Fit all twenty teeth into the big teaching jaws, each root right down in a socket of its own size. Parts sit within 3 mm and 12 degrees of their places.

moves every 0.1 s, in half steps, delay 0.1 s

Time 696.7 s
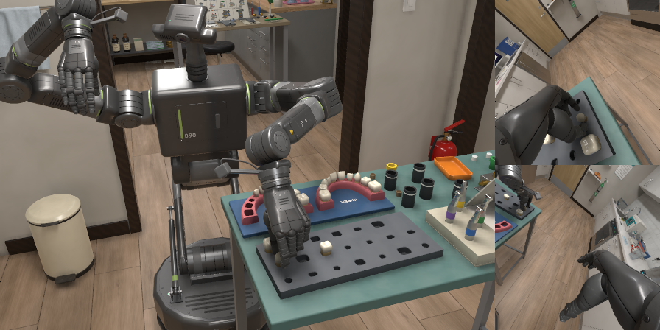C529 R407586493500600500515500401096t515488623i521606624m504606625r487607622l472604602e341584533 L511647422500600500470500595015t515473624i515431625m507457574r490460566l479461559e543598515

L501498504t500497500i500503500
Lt500497500i500503500
Lt500497500
Lt500497500i500503500
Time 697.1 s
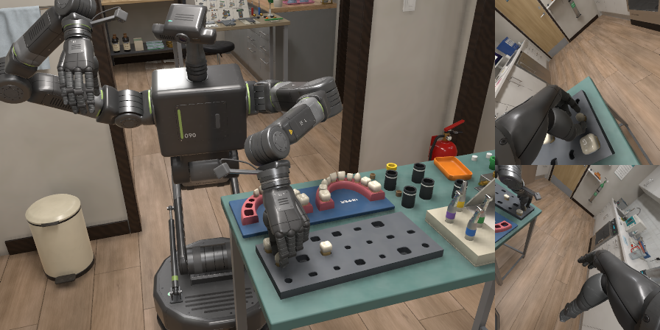C529 R407586493500600500515500401096t515488623i521606624m504606625r487607622l472604602e341584533 L511647422500600500470500595010t516470624i515434625m507457574r490460566l479461559e543598515

Lt499497500i500503500
L501494502t499497500i500503500
L501480502t499496500i500503500
L501464504t500501500i500499500
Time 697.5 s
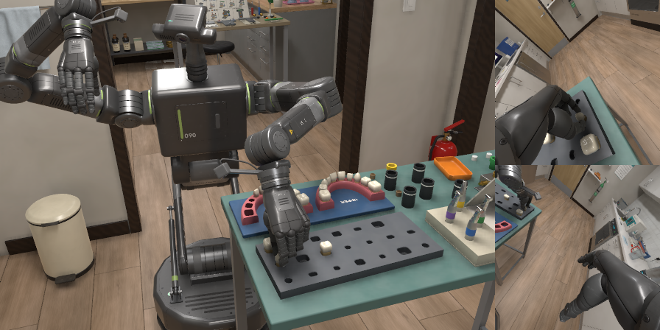C529 R407586493500600500515500401096t515488623i521606624m504606625r487607622l472604602e341584533 L511647422500600500470500595006t515467624i515436625m507457574r490460566l479461559e543598515

L500450510500494500500t501497499i501503499r500500499
L498442517500484500500t501492498i501508498m500500497r500500497l500499498
L492446538500472500500t501489497i501511497l501500497
L488456561500462500500m500500497r500500497l501499497e497454518
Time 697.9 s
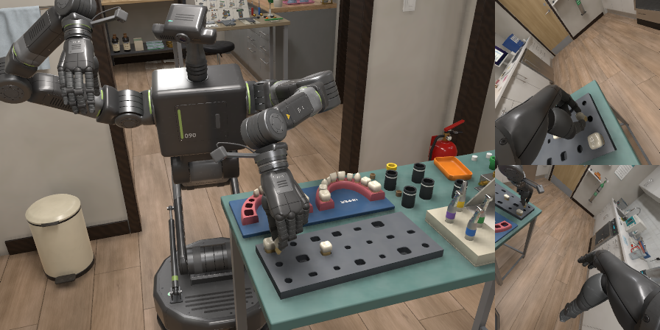C529 R407586493500600500515500401096t515488623i521606624m504606625r487607622l472604602e341584533 L510637424500600500463500593004t515466624i516437625m507457572r490460564l478461558e542594516

L482470589500456500500t501489497m500500497r500500497l501499498e507448528
L477480611500452500500m500500497r500500497l501500498e510452528
L474486621500452500500m500500497r500500497l500500498e506456526
L474498624503450500500i502510497m500500497r500500497l500500498e499464521
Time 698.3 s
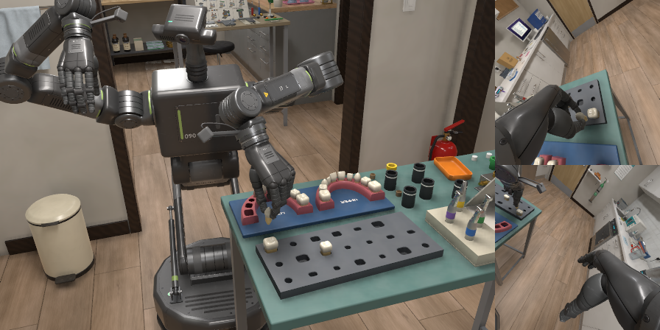C529 R407586493500600500515500401096t515488623i521606624m504606625r487607622l472604602e341584533 L505631443500600499436501577003t515465624i515438625m507456568r490460561l479460555e544584521

L474500621503450500500e494468518
L473500617503452500500m500500497r500499498l500499498e486470514
L478502603503456500500e478462518
L484504582503464500500e469454522
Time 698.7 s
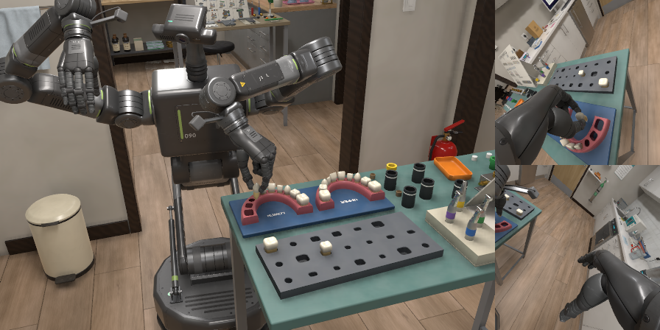C529 R407586493500600500515500401096t515488623i521606624m504606625r487607622l472604602e341584533 L500632467499600499414500550003t515465624i516438625m507456565r490460558l479459553e543577525

L490502554502476499500m500499498r500499499l500499499e471462518
L495504529503486500500e480478511
L499502511503494500500
Lr499499499l500500499
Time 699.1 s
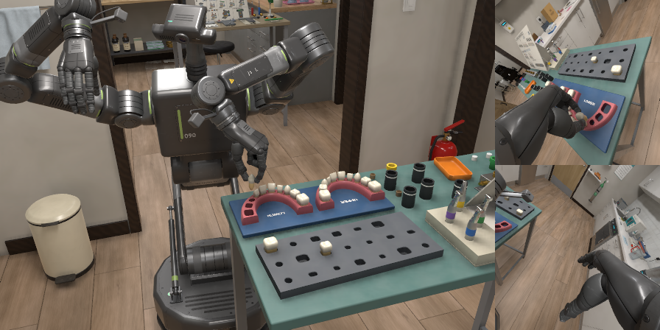C529 R407586493500600500515500401096t515488623i521606624m504606625r487607622l472604602e341584532 L497632476500600499407500536004t515465624i516438625m507455563r490459557l478458552e538569529

L503498503
hold
hold
hold
L497520503498500494500
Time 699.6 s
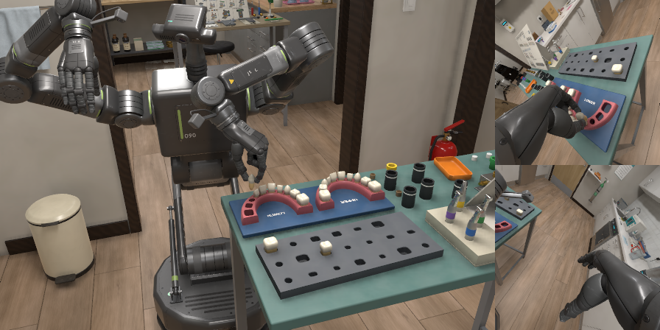C529 R407586493500600500515500401096t515488623i521606624m504606625r487607622l472604602e341584532 L497633477500600500407500536004t515465624i516438625m507455563r490458556l478458551e538569529

L495540504498500488500
L495546504498500491500
L500534503
L503526503499500498500
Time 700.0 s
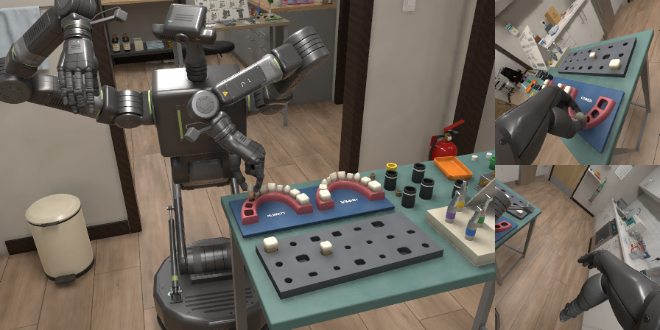C529 R407586493500600500515500401096t515488623i521606624m504606625r487607622l472604602e341584532 L497640477506600499407506536004t515465624i516438625m507455563r490458556l478458551e535571527

L503520503
L501516502
L501512502
hold
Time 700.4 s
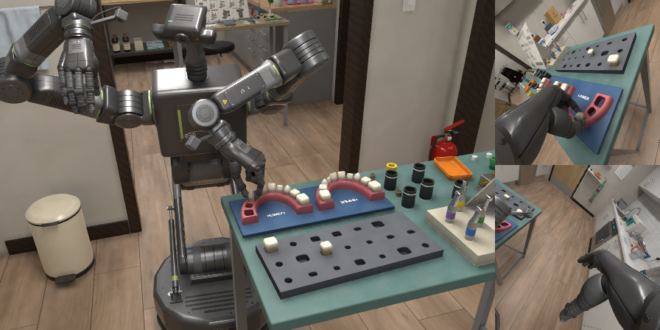C529 R407586493500600500515500401096t515488623i521606624m504606625r487607622l472604602e341584532 L497645477506600499407506536004t515465624i516438625m507455563r490458556l478458551e534573525

hold
hold
L501500502t500495499i500505499
L501500502500502500500t499500500i500501500
L501498502t500501500i500499500
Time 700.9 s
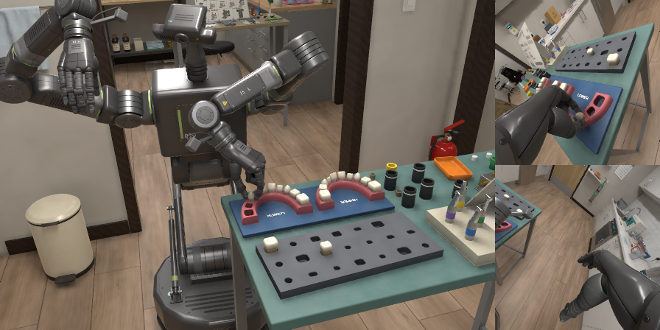C529 R407586493500600500515500401096t515488623i521606624m504606625r487607622l472604602e341584532 L497645477506600499407506536004t515465624i516438625m507455563r490458556l478458551e534573524

L503496503t500502500i500498500
L503490503i500498500
L503482503t500503500i500497500e499488508
L503468500498502501500t500510500i500492500m500501504r500500503l500501503e500484513
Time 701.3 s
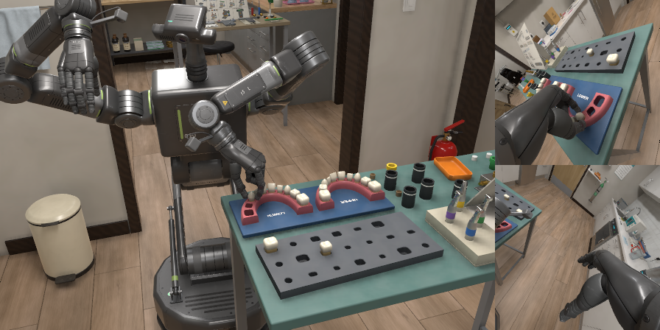C529 R407586493500600500515500401096t515488623i521606624m504606625r487607622l472604602e341584532 L497644477506600499407506537007t515468625i516435625m507455563r490458556l478458551e535573525

L505460496498508501500t501511500i500492500m500502507r500501504e507484515
L517462483501518502500i500495500m500502507r501503505l501502506
L532468466501530502500m499500506r500501505
L550482444500538503500t500502500m499499505r500500504l500500503
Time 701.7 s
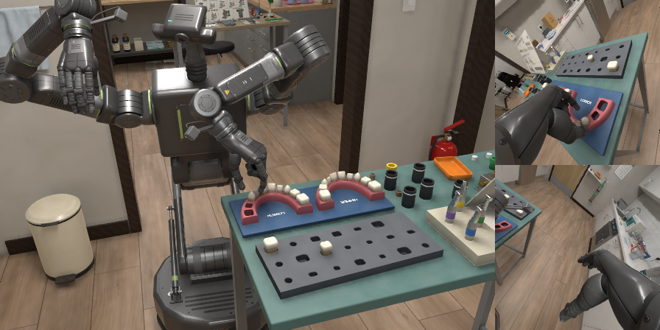C529 R407586493500600500515500401096t515488623i521606624m504606625r487607622l472604602e341583533 L498638475506600498410506542021t515478625i516427625m507457569r490459560l478460554e537570528

L563492426500540503500r500499503l500500502
L572498417501540502500r500500502e558530508
L575498414501542502500r500500502l501500501e555534507
L573498415500542503500i499500500l501500501e549534507
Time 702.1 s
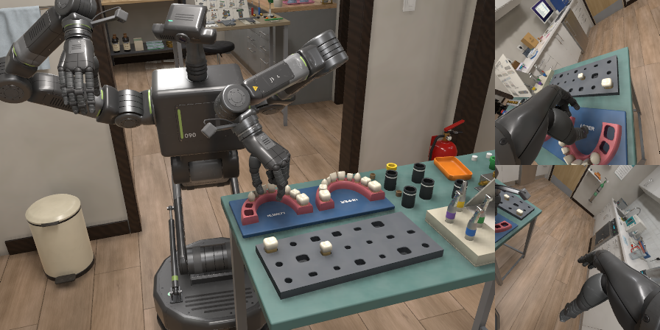C529 R407586493500600500515500401096t515488623i521606624m504606625r487607622l472604602e341584533 L510636461503600499425503566023t515480625i516427625m506457574r490459565l478461558e548575530

L572498417500542503500r500500501e542538502
L573498415500542503500e535542495
L572502417500542503500e524544488
L562512427500538503500
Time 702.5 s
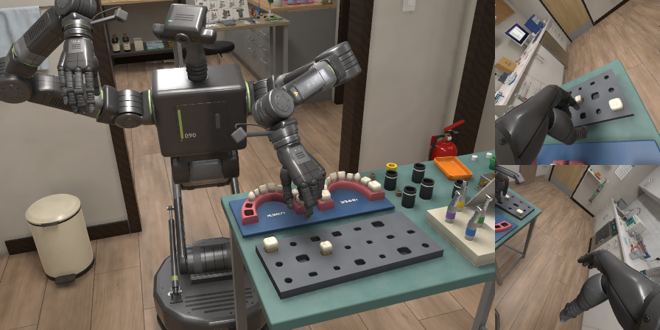C529 R407586493500600500515500401096t515488623i521606624m504606625r487607622l472604602e341584533 L525635443501600499448501585023t515480625i515427625m506456574r490460566l479461559e557582530

L547522444500530503500
L529522466500520500500
L516516482500512500500
L505506496
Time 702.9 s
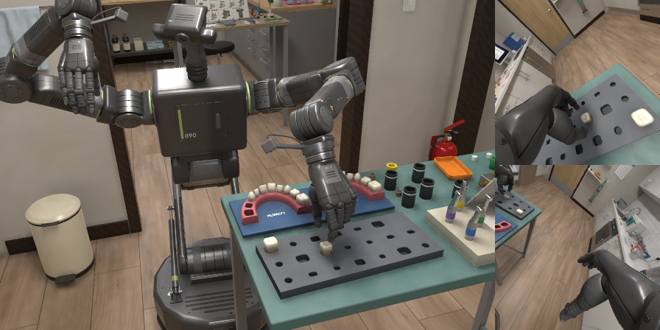C529 R407586493500600500515500401096t515488623i521606624m504606625r487607622l472604602e341584533 L535639430500600501468499595023t515480625i515427625m506456574r490460566l479461559e559591527

hold
L500498503497500500500
hold
hold
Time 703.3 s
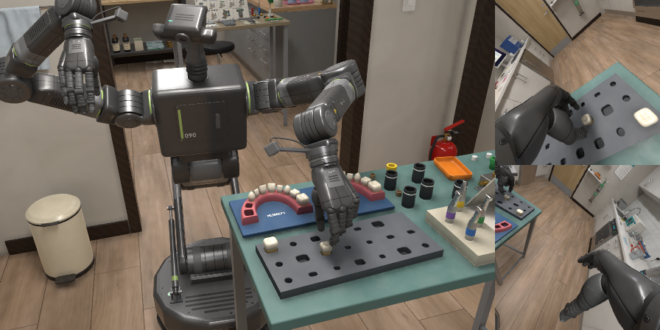C529 R407586493500600500515500401096t515488623i521606624m504606625r487607622l472604602e341584533 L536640430500600500470500596023t515480625i515427625m506456574r490460566l479461559e560592527

L501522502t500497500i500503500
L501542502t500494500i500505500
L501538502
L501518502t500495500i500505500
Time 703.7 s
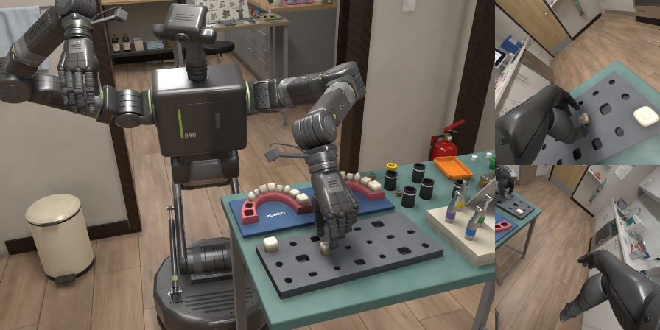C529 R407586493500600500515500401096t515488623i521606624m504606625r487607622l472604602e341584533 L536645429500600500470500595020t515477625i515429625m506456574r490460566l479461559e560594526

Lt500495500i500505500
Lt500495500i500505500
Lt500495500i500505500
Lt499496500i500505500
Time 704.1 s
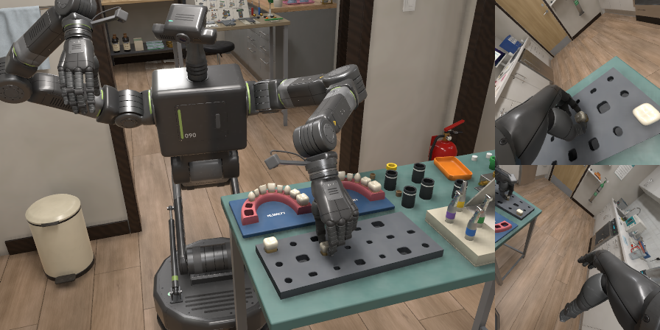C529 R407586493500600500515500401096t515488623i521606624m504606625r487607622l472604602e341584533 L536647429500600500470500595010t515471625i515435626m506456574r490460566l479461559e561595526

hold
Lt500496499i500505499
Lt501491497i501508497m500500498r500500497l500500498
L501496502t502488496i502511496m500500497
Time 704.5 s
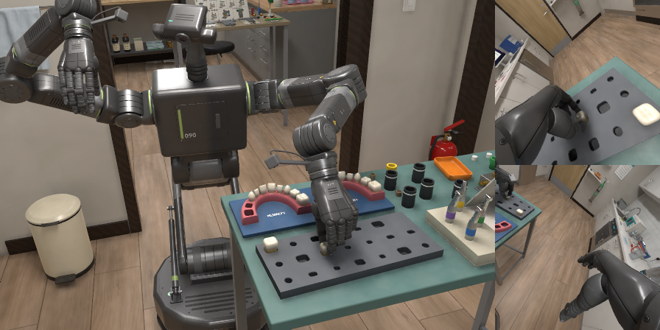C529 R407586493500600500515500401096t515488623i521606624m504606625r487607622l472604602e341584533 L536647429500600500470500596007t515469625i515437626m506456574r490460566l479461559e561595526

L501482502m500500497r500500497l501500497
L500464503500498500500t502487497i502512497m500500497r500500497e493484503
L496448508500490500500m500500497l501499498e487474503
L488442514500480500500m500500497r500500497l500500498e480468501
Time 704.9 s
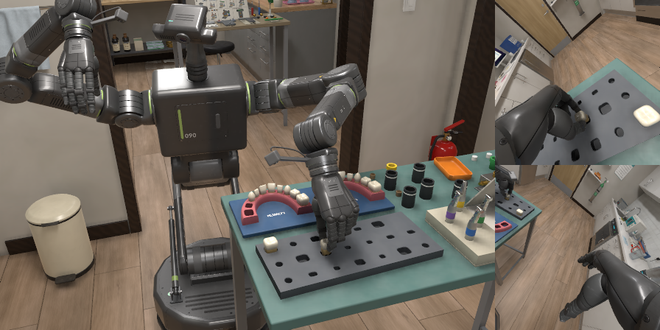C529 R407586493500600500515500401096t515488623i521606624m504606625r487607622l472604602e341584533 L536644429500600500470500595006t515468624i516438625m506456571r490460562l479461556e560593526

L473446530501468502500e473458501
L455454546500456500500t501488496m500500497r500499497l500500498
L437470569500446500500
L423482583502440499500m500500497r500499497l500499498
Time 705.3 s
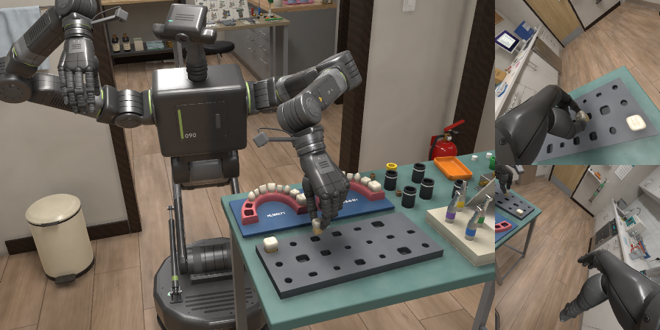C529 R407586493500600500515500401096t515488623i521606624m504606625r487607622l472604602e341584533 L530634435499600500450500587006t515468625i516438626m506456567r490460559l479460554e556585527

L416490591502440499500e443456497
L415496592502440499500m500500497r500499498l500499498e434458494
L413498593503438500500e430468490
L416498591503440500500e429476488
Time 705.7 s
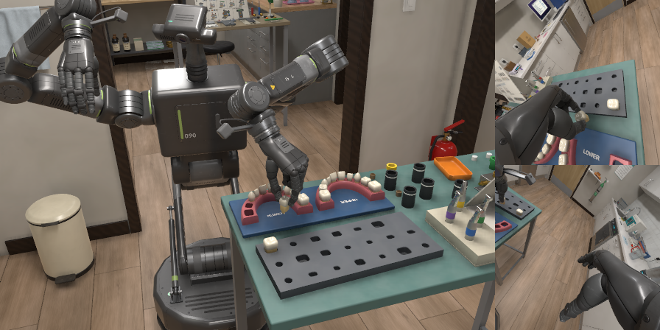C529 R407586493500600500515500401096t515488623i521606624m504606625r487607622l472604602e341584533 L514631452500600499419500558006t515468624i516438626m506456564r490459557l478459552e545575527

L428502579503446500500e436484487
L443504564501456502500e450492489
L463504540501470502500e464498490
L482504522503484500500
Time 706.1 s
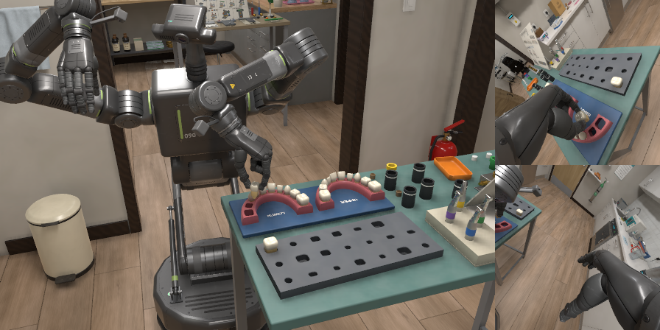C529 R407586493500600500515500401096t515488623i521606624m504606625r487607622l472604602e341584533 L498632468500600499403500523006t515468624i516438626m506456563r490458556l478459551e533571526

L495502509503492500500
hold
hold
hold
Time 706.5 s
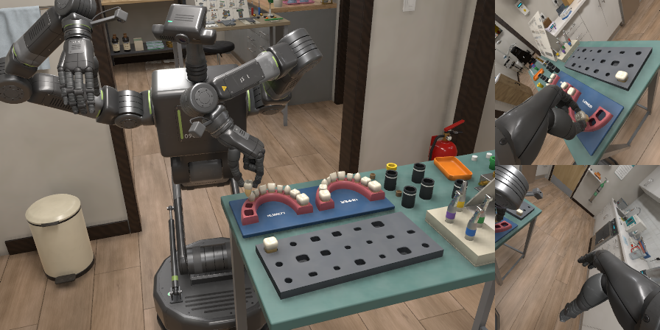C529 R407586493500600500515500401096t515488623i521606624m504606625r487607622l472604602e342584532 L496633471500600500401500515006t515468624i516438626m506456563r490458556l478459551e530571525

L500518503499498496500
L497538503500494490500
L497544503
L498534501
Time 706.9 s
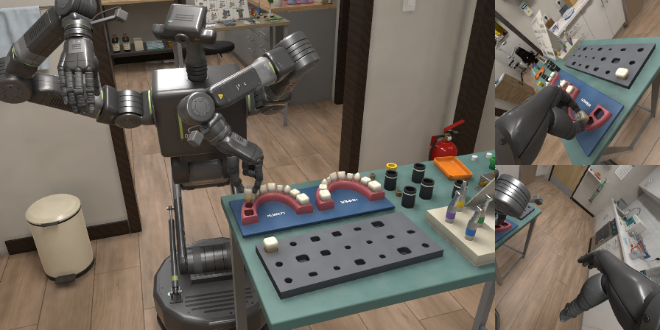C529 R407586493500600500515500401096t515488623i521606624m504606625r487607622l472604602e341584532 L495638471504600500401504513006t515468624i516438626m506456563r490458556l478459551e528573523

L503526503
L503520503
L503516503
L500514503
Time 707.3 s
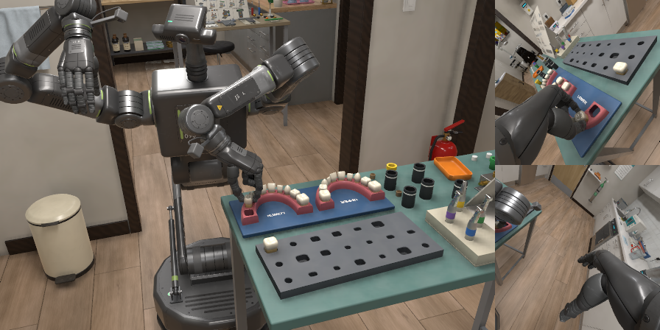C529 R407586493500600500515500401096t515488623i521606624m504606625r487607622l472604602e342584532 L495643471505600500401504512006t515468624i516438626m506456563r490458556l478459551e528576521

hold
L501500502
hold
hold
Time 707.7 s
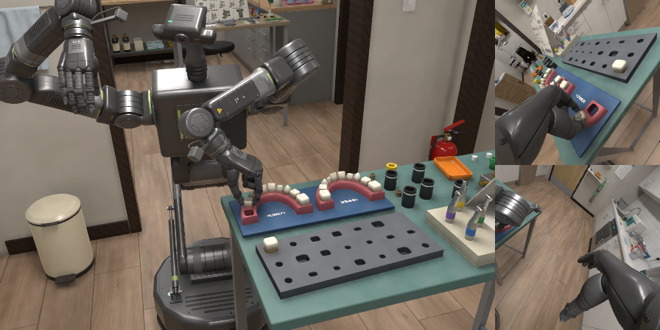C529 R407586493500600500515500401096t515488623i521606624m504606625r487607622l472604602e341584532 L495645471505600500401505513006t515468624i516438626m506456563r490458556l478459551e528577520

Lt501494498i501506498
L501498502500502500500t500499500i500500501
Lt500501500i500499500
L503496503t500502500i500499500
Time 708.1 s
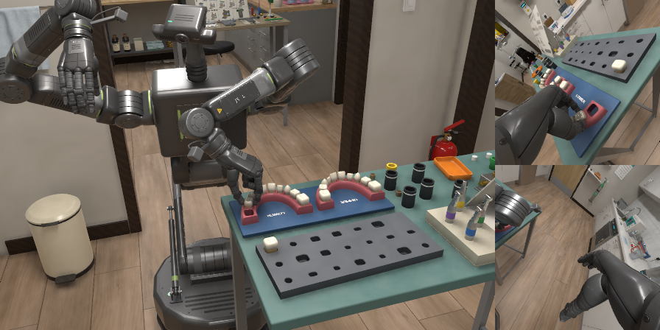C529 R407586493500600500515500401096t515488623i521606624m504606625r487607622l472604602e341584532 L495645471505600500401505513007t515468624i515436627m506456563r490458556l478459551e528577520

L503490503t500502500i500499499
L503480503t500503500i500497500
L501468502500504500500t500508500i500493500m500499503r500501504l500500502e496482511
L503460497500512500500t500512500i500489500m500501504l500501503
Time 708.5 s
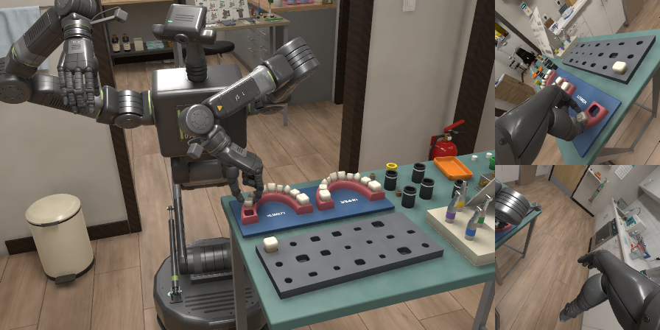C529 R407586493500600500515500401096t515488623i521606624m504606625r487607622l472604602e341584532 L495642471505600500401505514012t515471624i516434626m506456563r490458556l478459551e528576521

L507462484498528501500m500500506r500501507l501502506
L513470469500546503500t500505500m500500506l500501504
L520482445500558503500m500500506r500501504l500500503
L526490427500562503500m500500505r500500502l500500502
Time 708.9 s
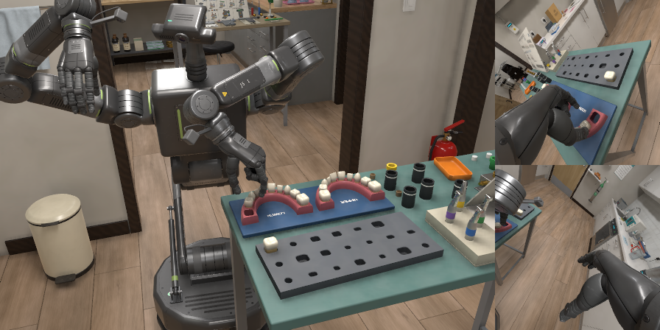C529 R407586493500600500515500401096t515488623i521606624m504606625r487607622l472604602e341584533 L497636466504600499407504537027t515482624i515424626m506456570r490459563l478460557e531573524

L527496419500564503500r500500502e541520500
L529498418500564503500l500500502e540524499
L527498416500564503500m500500501e539532494
L527500419500562503500l500500501e537538491
